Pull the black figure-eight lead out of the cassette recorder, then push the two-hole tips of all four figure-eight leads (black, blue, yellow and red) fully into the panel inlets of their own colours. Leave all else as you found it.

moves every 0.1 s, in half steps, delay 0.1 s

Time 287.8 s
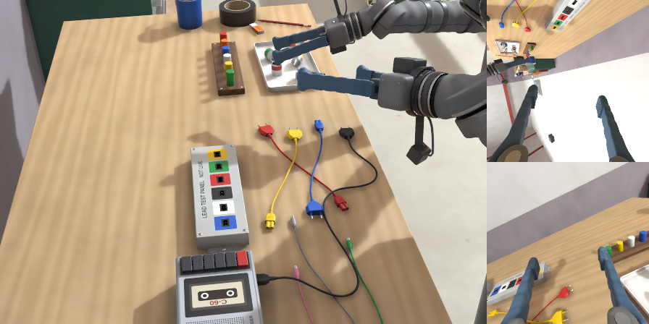C536 R513679600404528496503523597124e654673629 L532631481432522570428468439124e604614357

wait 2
L497500499503498497500
L492504497506496493500
L487506495509492487500
L481510493511490482500
L478512490518486476500
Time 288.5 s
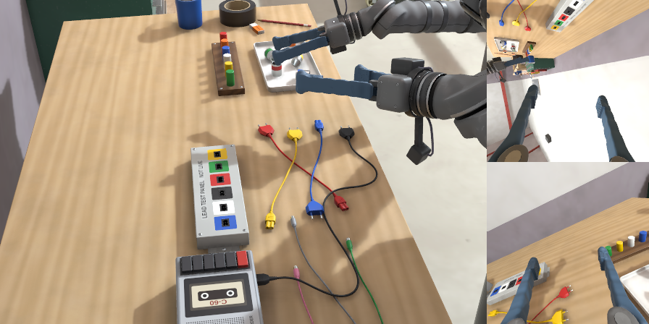C536 R513679600404528497503522597124e654673629 L531632481431522569428474436124e604614357

L472516487522482470500e487500506
L467520485526478466500e485502507
L460522481529474462500e483500510
L460526479533470456500e481504511
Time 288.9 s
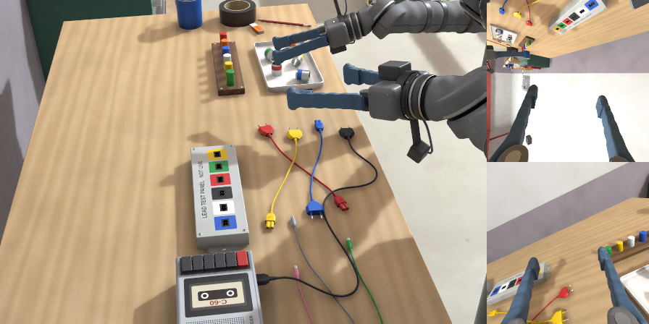C536 R513679600404528497503522597124e654673629 L526634478428526564433496426124e601615358

L457530478537466452500e479506512
L456534476543462450500e475506513
L455538474546458448500
L454542471547454445500
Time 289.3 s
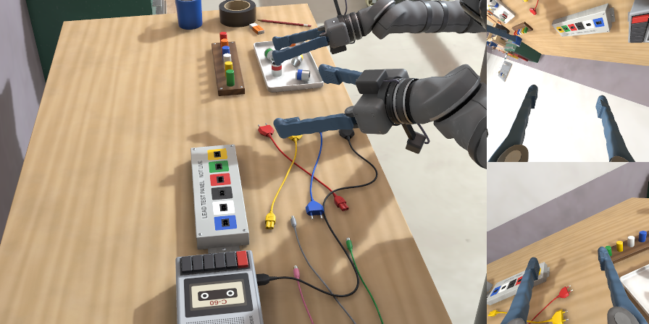C536 R513679600404528497503522597124e654673629 L518639475424533556452531418124e598616360

L455544470551450444500
L457548469553446443500e471508518
L460552470555442442500
L462554469556440444500
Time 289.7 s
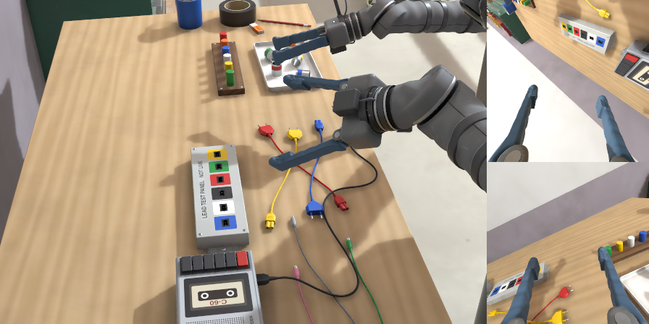C536 R513679600404528497503522597124e654673629 L511647470422544545493565425124e593618363

L466558469557436443500
L470558468558432445500
L475560470556430446500
L478562471555426448500
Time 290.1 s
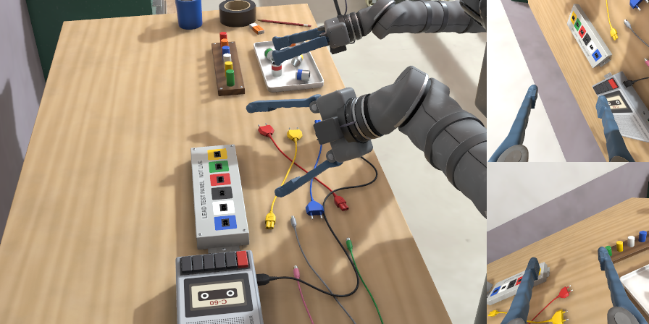C536 R513679600404528497503522597124e654673629 L505657464424556533541581457124e588621367

L483562473554424449500
L488560475553422452500e470518525
L494560477550422455500e471522524
L496558478548422456500e473524523
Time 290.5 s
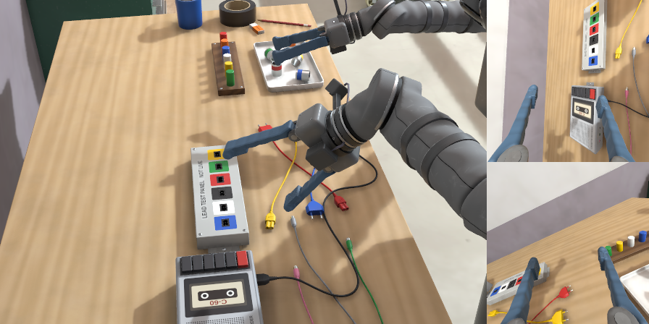C536 R513679600404528497503522597124e654673629 L502668459431569521572569509124e583624371

L500556480545422459500e474520525
L503552483540422462500e474520525
L509552485537424465500e476520524
L511548486532426468500e478520523
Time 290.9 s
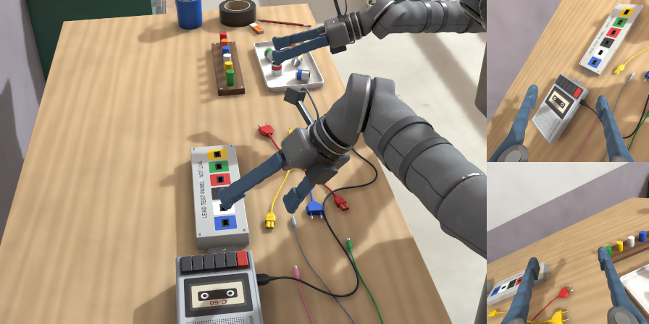C536 R513679600404528497503522597124e654673629 L502677456442580512570542558124e578628375

L512544488531428471500e480518523
L513540490525432473500e480518523
L514538492522436477500e481516522
L515534493519440478500e483516521
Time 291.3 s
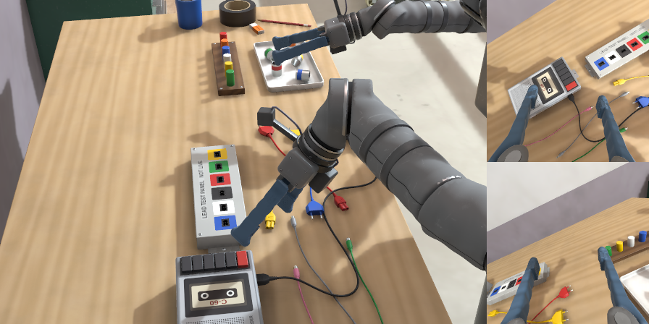C536 R513679600404528497503522597124e654673629 L504685454453588505544519588124e575631378

L514530496518444481500e484514518
L512526497514450483500e486514517
L512524497511454486500e490512516
L513522499509460487500e489512514
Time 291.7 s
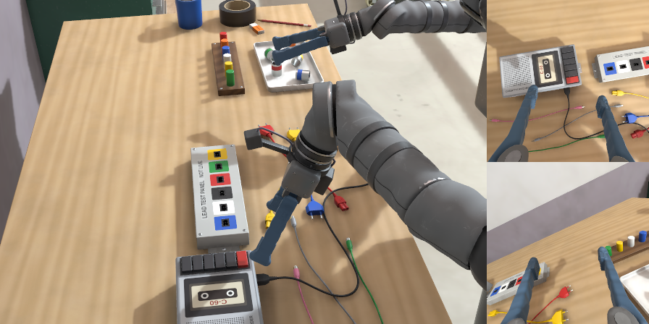C536 R513679600404528497503522597124e654673629 L507690453463593500514506599124e573633381

L511516499508466490500e492510512
L508512498507472490500e493508510
L506510499504480494500e494506507
L504508500502486495500e496504506
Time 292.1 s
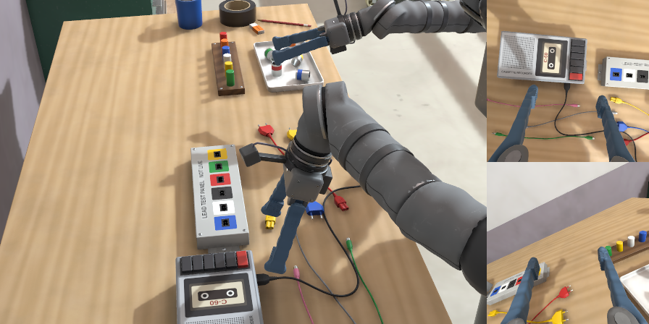C536 R513679600404528497503522597124e654673629 L508693453469595498494501600124e571635383

L504506498501492497500
L502502499
hold
hold
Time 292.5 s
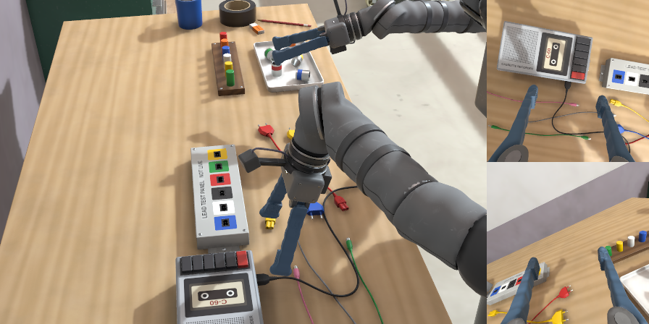C536 R513679600404528497503522597124e654673629 L509693453471596497489500599124e571635383

L500508500500500500460
L500518500500500500460
L500534500500500500460
L500546500
L500546500
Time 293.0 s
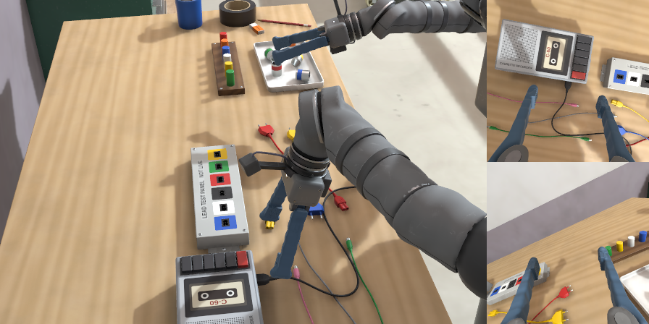C536 R513679600404528497503522597124e654673629 L509697453471596497489500599119e571638384

L500540500500500500460
L500524500500500500460
L500512500500500500460
L500504500500500500460
